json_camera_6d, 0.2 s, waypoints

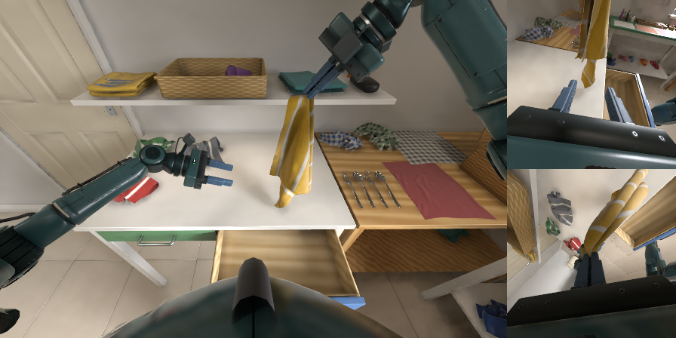R 126 -170 392, -54 49 68, 60 79 -9, 2. L -76 18 551, 92 22 33, 7 73 -67, 51. Base. Head 0 43. Camera 1407, 0 -73 -68
{"right": {"position": [0.126, -0.170, 0.392], "rotation": [0.586, -0.363, 0.724, 0.602, 0.793, -0.090], "gripper": 0.002}, "left": {"position": [-0.076, 0.018, 0.551], "rotation": [0.388, -0.643, -0.660, 0.070, 0.735, -0.675], "gripper": 0.051}, "base": [0.000, 0.000, 0.000], "head": [0.000, 0.750]}

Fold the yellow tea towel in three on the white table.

{"right": {"position": [0.126, -0.172, 0.392], "rotation": [0.498, -0.472, 0.727, 0.678, 0.735, 0.012], "gripper": 0.004}, "left": {"position": [-0.077, 0.018, 0.551], "rotation": [0.388, -0.644, -0.659, 0.069, 0.734, -0.676], "gripper": 0.051}, "base": [0.000, 0.000, 0.000], "head": [0.002, 0.748]}
